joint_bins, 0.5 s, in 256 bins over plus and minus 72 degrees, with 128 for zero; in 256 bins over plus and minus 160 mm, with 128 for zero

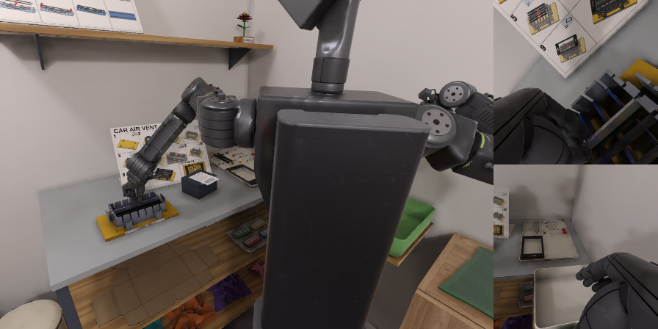R joints -40 67 65 140 106 -73 35, 324 -268 360, -11 51 -85, 98 18 -2, 81, tips 13 -10 103, 18 89 104, 3 90 105, -11 90 102, -24 88 86. L joints 96 19 134 109 -31 -49 -121, 304 566 63, -10 3 -100, -70 -71 5, 2, tips 13 -31 105, 21 -45 106, 5 -45 105, -8 -34 53, -18 -34 48. Torso joints 785. Base. Camera -464 120 578, 92 5 -40, 8 -100 4

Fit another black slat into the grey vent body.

128 128 128 128 128 128 128 255 128 128 128 128 128 128 128 128 128 128 128 128 128 128 128 128 128 128 128 128 128 128 36 128 131 128 128 122 128 128 124 128 128 128 128 128 128 129 128 128 128 128
